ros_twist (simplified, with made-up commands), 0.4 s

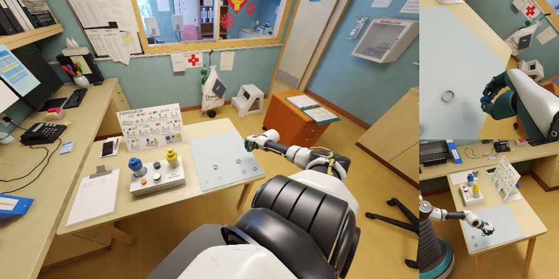R 318 -664 858, -1 0 -100, 94 -34 -1, 11, tips 15 35 125, 24 61 125, 6 60 126, -10 41 59, -22 40 53. Base. Head -43 45. Camera 48 -62 1562, 52 -48 -71, -68 -73 0

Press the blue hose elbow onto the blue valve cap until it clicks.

twist: {linear: {x: 0.074, y: 0.046, z: 0.129}, angular: {x: 0.00, y: -0.01, z: -0.58}}
gripper: {position: 0.000}
thumb: {thumb_x: -0.003, thumb_y: 0.002, thumb_z: 0.001}
index: {index_x: 0.001, index_y: -0.003, index_z: 0.000}
middle: {middle_x: 0.000, middle_y: -0.003, middle_z: 0.000}
ring: {ring_x: 0.000, ring_y: 0.003, ring_z: -0.006}
little: {little_x: -0.001, little_y: 0.003, little_z: -0.004}
cmd_vel: {linear: {x: 0.000, y: 0.000}, angular: {z: 0.000}}
head: {pan: 0.00, tilt: 0.00}
